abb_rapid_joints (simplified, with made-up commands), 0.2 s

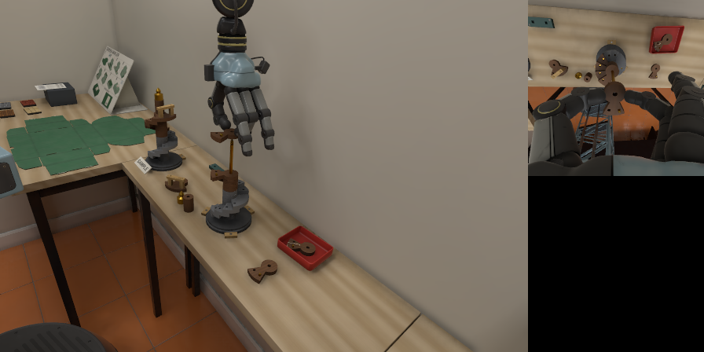R joints 1 24 -40 114 16 47 58, 533 -334 258, -2 -7 -100, -29 -95 7, 28, tips 0 -29 158, 30 95 176, 0 23 161, -30 96 176. Torso joints 523. Camera -22 -760 550, 74 44 -50, 55 -83 9
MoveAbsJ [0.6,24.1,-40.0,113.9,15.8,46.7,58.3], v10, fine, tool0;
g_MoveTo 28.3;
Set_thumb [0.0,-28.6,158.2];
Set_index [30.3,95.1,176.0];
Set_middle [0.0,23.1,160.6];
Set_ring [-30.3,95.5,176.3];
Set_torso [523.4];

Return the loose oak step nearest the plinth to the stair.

MoveAbsJ [0.8,24.4,-39.7,114.2,16.1,46.1,58.1], v30, fine, tool0;
g_MoveTo 13.5;
Set_thumb [0.0,-21.3,154.9];
Set_index [30.3,94.7,176.2];
Set_middle [0.0,11.5,155.0];
Set_ring [-30.3,96.0,176.2];
